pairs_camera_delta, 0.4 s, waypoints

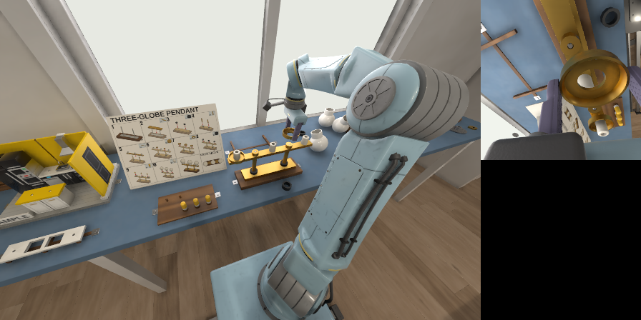R 185 -126 628, 1 72 69, 14 68 -72, 61. Base. Camera 1429, 0 -72 -69

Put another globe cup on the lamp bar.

position x=-55 y=+25 z=+14 rotation rx=+0.1 ry=+6.6 rz=+6.5 grip=-18
